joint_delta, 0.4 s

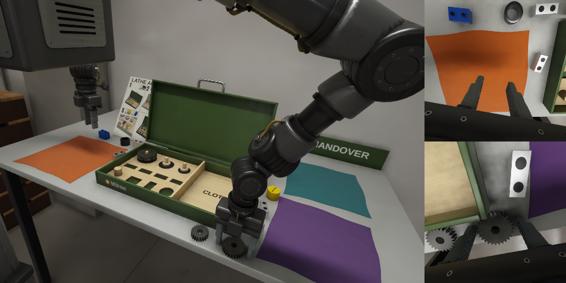R joints 30 73 -106 111 -17 -35 114, 160 -453 13, 0 0 -100, -16 -99 0, 73. L joints 62 25 -87 96 -83 -26 135, 453 172 132, 0 0 -100, -41 -91 0, 41. Torso joints 946. Base. Camera -266 -445 491, 89 16 -42, 22 -97 10

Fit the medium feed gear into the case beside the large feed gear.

R500500500499500501500484
